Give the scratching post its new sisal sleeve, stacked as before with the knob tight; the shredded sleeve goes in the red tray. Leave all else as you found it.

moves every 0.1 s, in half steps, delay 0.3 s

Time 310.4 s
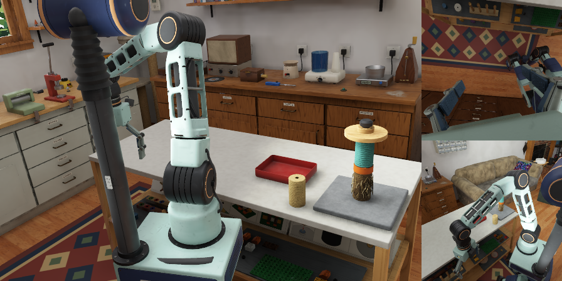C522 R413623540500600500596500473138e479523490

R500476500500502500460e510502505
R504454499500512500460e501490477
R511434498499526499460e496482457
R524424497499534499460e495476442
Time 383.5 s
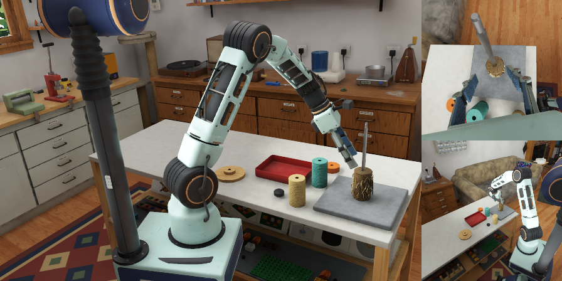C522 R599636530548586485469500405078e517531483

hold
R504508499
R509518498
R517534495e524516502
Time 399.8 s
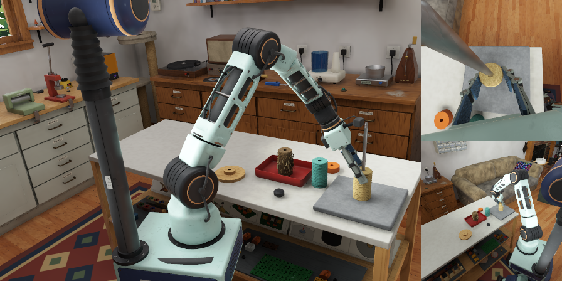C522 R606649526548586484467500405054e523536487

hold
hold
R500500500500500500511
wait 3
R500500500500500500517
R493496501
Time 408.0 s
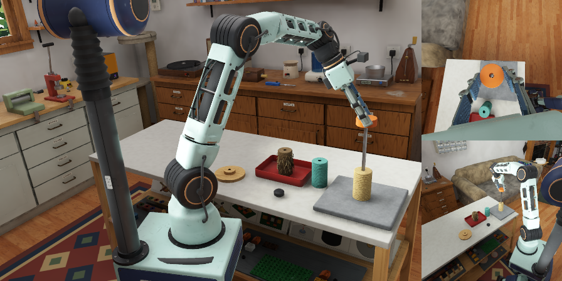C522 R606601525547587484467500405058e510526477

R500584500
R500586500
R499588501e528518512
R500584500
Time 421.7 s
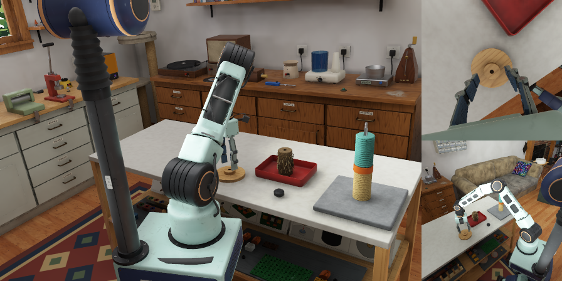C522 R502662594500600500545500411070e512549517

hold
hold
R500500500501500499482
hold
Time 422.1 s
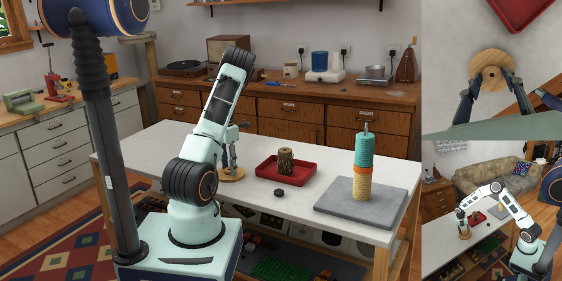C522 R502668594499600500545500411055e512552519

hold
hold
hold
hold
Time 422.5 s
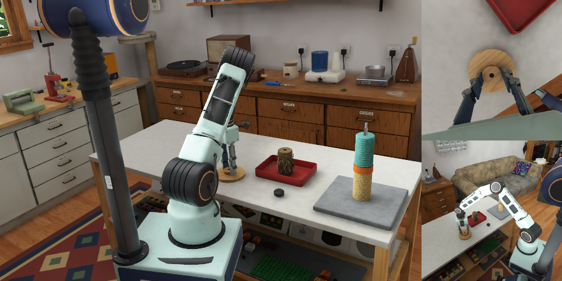C522 R502668594500600501545501411047e512551519

R500486500
R501468499
R516444491
R529424481
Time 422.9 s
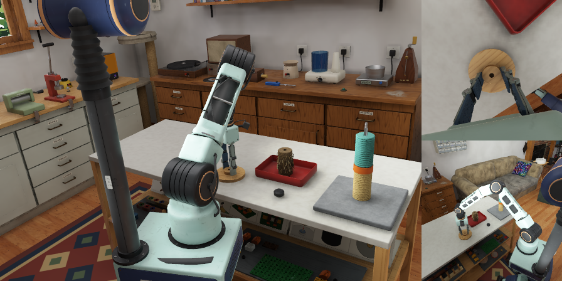C522 R502667594500600501545501411047e512551519

R542414472499500501500e512464451
R551414467e514466447
R558420463e508466447
R560422461e504468448
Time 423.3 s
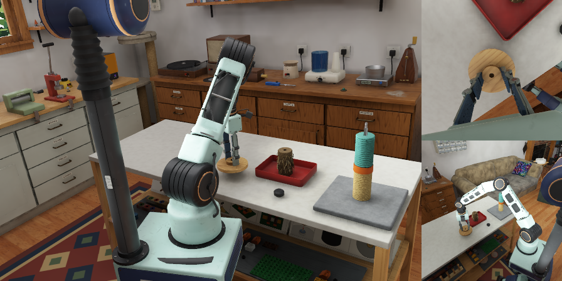C522 R507652590500600501545501411047e513543510

R564424460e502470449
R565426459e502474452
R567428458e502478455
R568432456e500482459
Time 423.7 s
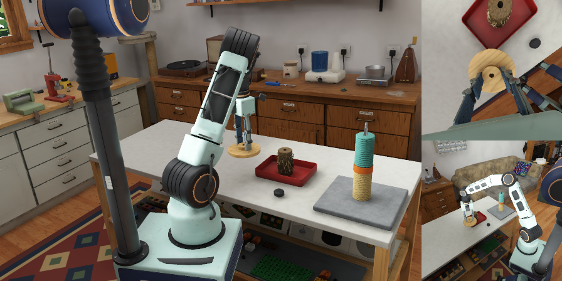C522 R519636582500600501545501411047e514537501

R571432453e502484460
R571436453
R574438454
R576442452499500499500
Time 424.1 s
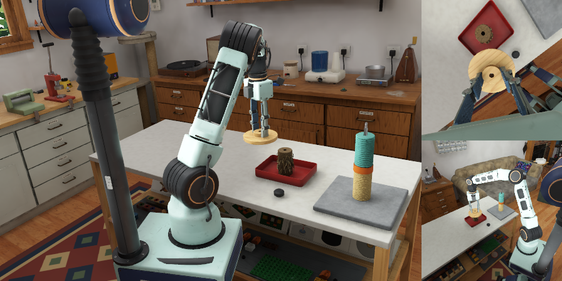C522 R534620573500600501545501411047e514532490

R577444451
R579448450
R580452448
R582456447
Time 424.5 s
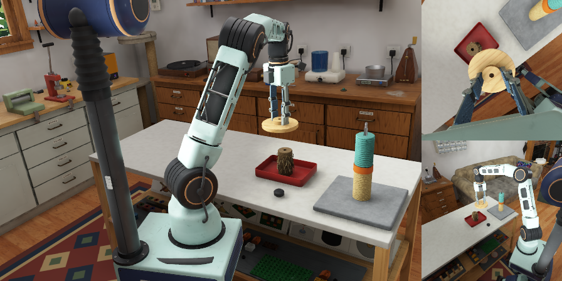C522 R552605561500600501545501411047e515529481

R584460447e530512486
R584466447e536516486
R587472444
R586480443
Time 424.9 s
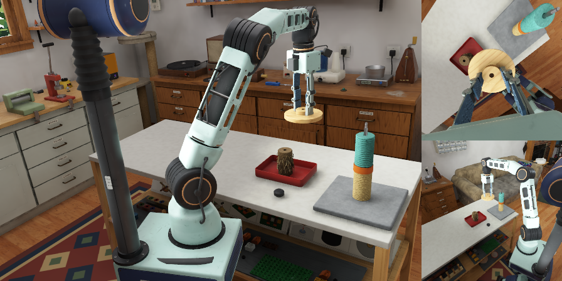C522 R570595549500600501545501411047e519531477

R590490442
R589500443
R584510447
R573516452
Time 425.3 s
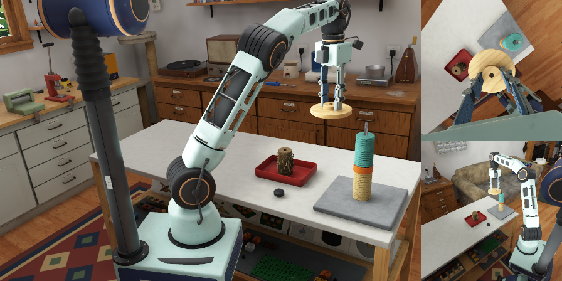C522 R587591538500600501545501411047e525534476

R554518464
R531514480
R513506493
hold
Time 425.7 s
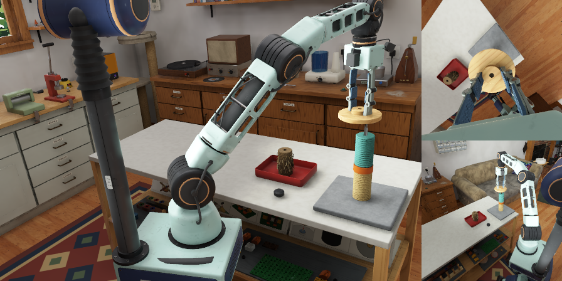C522 R606594526499600501545501411047e536543475

hold
hold
R500506500
R500512500
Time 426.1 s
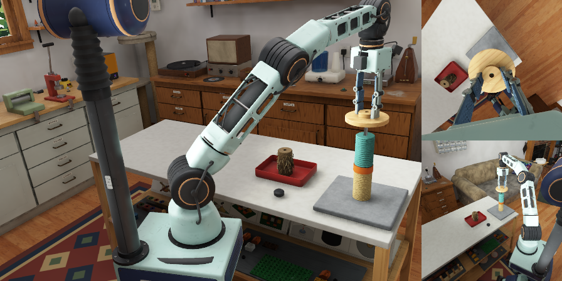C522 R607595525500600500545500411047e537543475

R500514500
R500516500
R499524499e503500489
R499532499
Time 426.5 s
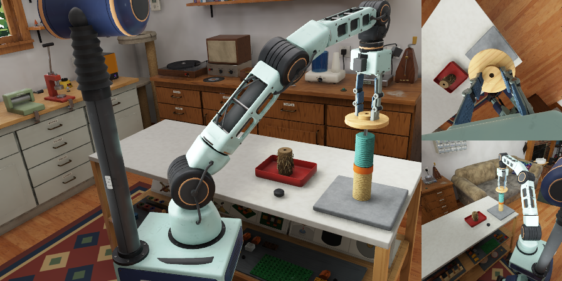C522 R607597525500600500545500411047e537543475

R500536500
R500532500
R500522500
R500512500
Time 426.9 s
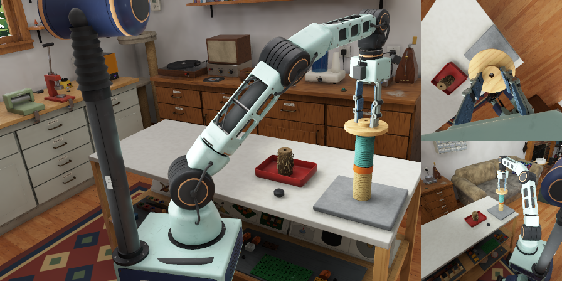C522 R607603525500600500545500411047e537543473

R500504500
hold
hold
R500502500500500500510
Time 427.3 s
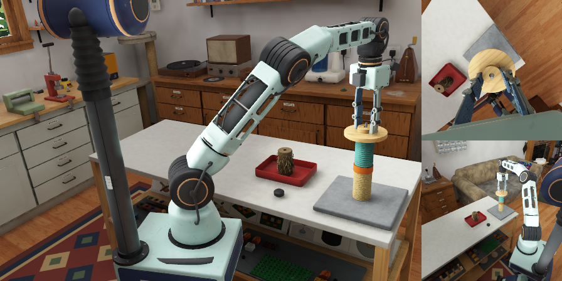C522 R607607525500600501545500411047e537543472

hold
hold
R500500500
R500492500499500499509
R500478500499498499500
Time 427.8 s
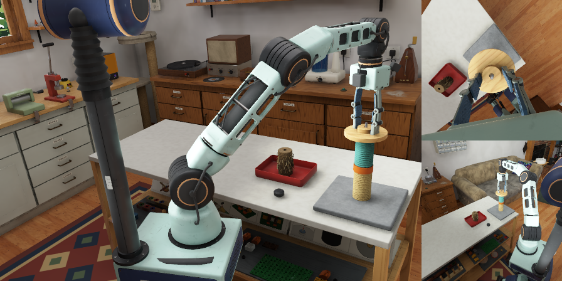C522 R607607525500600501545501411057e537543472

R494458503500490500500
R486434505500478500500
R464436514500470500500
R437462523499466501500
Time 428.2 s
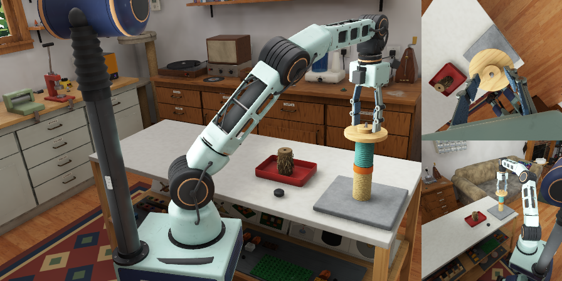C522 R607604525501600500546500411066e537543472

R421494526499464501500
R415522529500464500500e456462475
R415544529501464501500e461468476
R421556529501462501500e465474483
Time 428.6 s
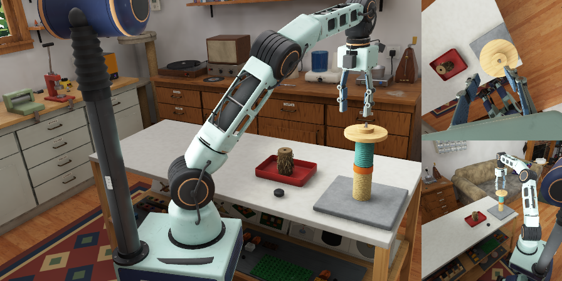C522 R597593529500600500566500425066e532539473

R425560528501462501500e471480489
R428564525499464501500e478486493
R430568524499464501494
R432572524501462501500
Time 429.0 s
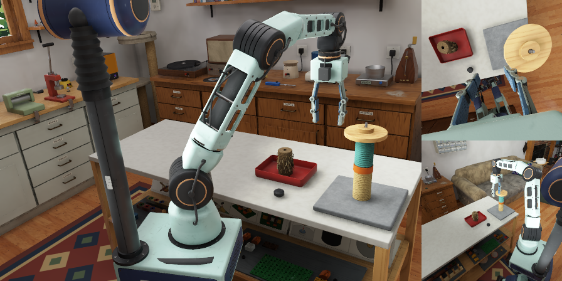C522 R579603535501600500584500446066e523531468

R437574523501462501500
R440576520501462501500
R443580520501464501500
R444582519500464500500e521514511
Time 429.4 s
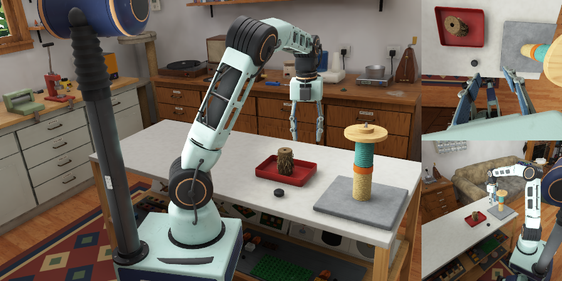C522 R564619540500600500596500472060e519529468

R450582519500462500500
R455586517501462501500
R461588514501464501500
R468588510500466500500
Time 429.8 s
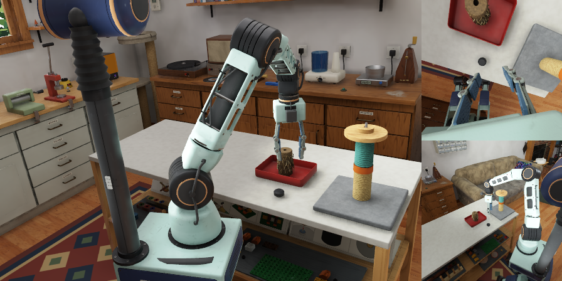C522 R550639545500600500600500504060e523531471

R477574508501472499500
R490552504501480499500
R496528501501488501500
R500510500e511508498
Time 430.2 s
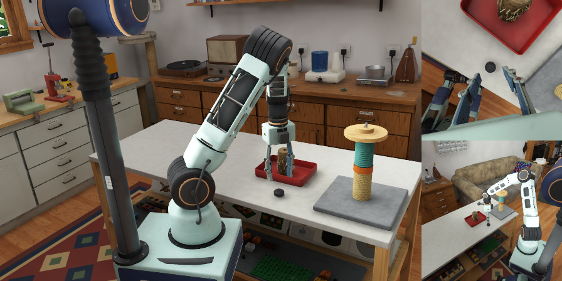C522 R544656548500600499596500527060e528536476

Re507504496
hold
hold
R500510497
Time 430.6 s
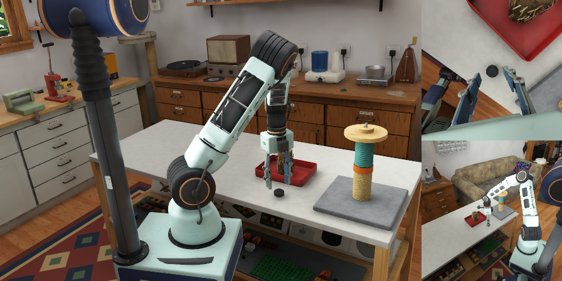C522 R543662548500600500594500534060e532539478

R500520497
R502530496
R502536496499500499485
R501530499
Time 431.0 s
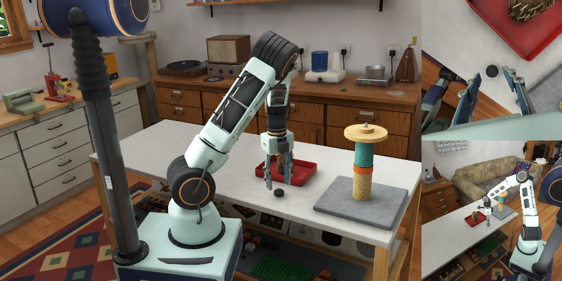C522 R543663548500600500594500534060e532540478

R501520499
R501510499
hold
hold
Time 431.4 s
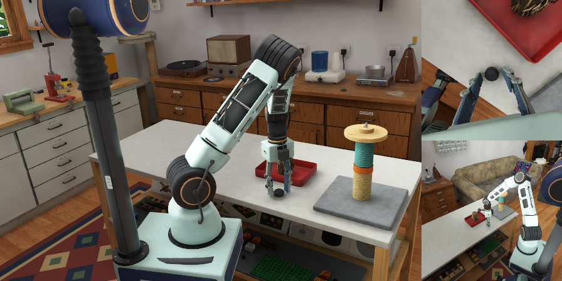C522 R543670547500600499594500534048e534543481

R500500500500500500482
hold
hold
hold
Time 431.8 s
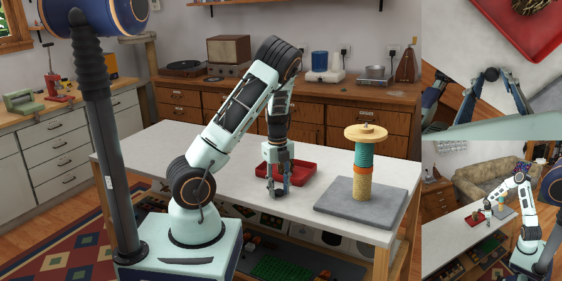C522 R543671547500600500594500534045e535543481

hold
hold
hold
hold
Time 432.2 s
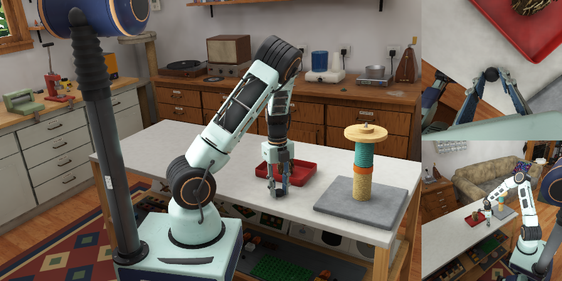C522 R543671547500600500594500534036e535543481

R500486500500498500500
R500468500500494500500
R506450497500482500500
R510436496500470500500e493484460
R517432495501464501500
R523434492500462500500
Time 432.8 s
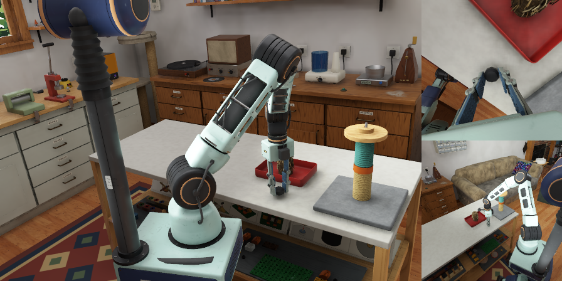C522 R543666547500600500592500538036e533540478

R527434491499462501500
R529436490499464501500
R532438490500464500500
R533438489500462500500
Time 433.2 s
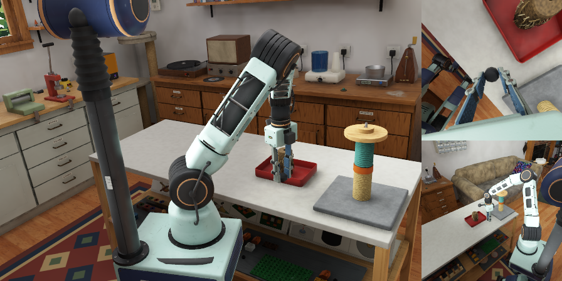C522 R548651545501600500579499562036e531537469

R536440489500464500500
R537442487500464500500e510504475
R539442486499464499500
R542444486499462499500
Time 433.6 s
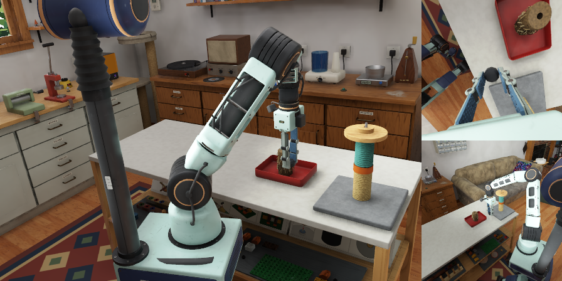C522 R554639543500600501561499579036e531536464

R540446488499462501500
R542446486499464501500
R544448486500464500500
R546448485499464499500
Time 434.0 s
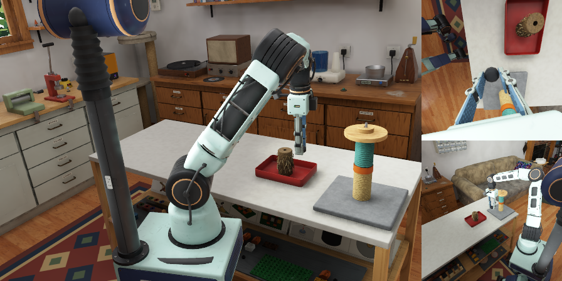C522 R562626540501600501536499593036e532537459

R547450484499464499500
R549452485500462500500
R552452482500462500500e523522501
R552456482499464499500e524522505
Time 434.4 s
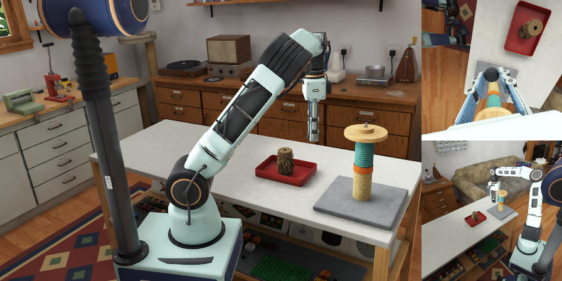C522 R572614537500600500509500600036e535539457

R555460482499464499500
R557462483500464500500
R560470480500464500500
R562476479499462499500
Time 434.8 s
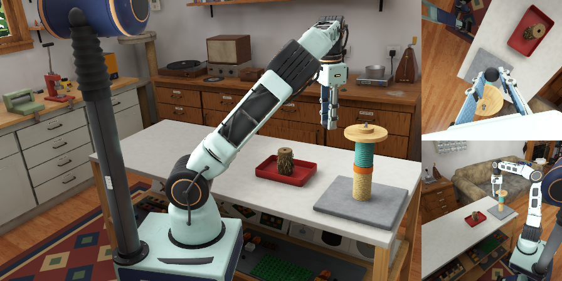C522 R584602533500600500477500597036e541545458

R565488479499462499500
R563500480499464499500
R550510484500472497500
R532512490500482497500
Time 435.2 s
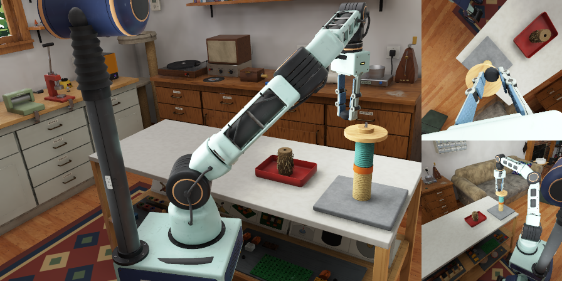C522 R596596529499600500454499589036e544549461

R514508495499490499500
hold
R500500500
hold
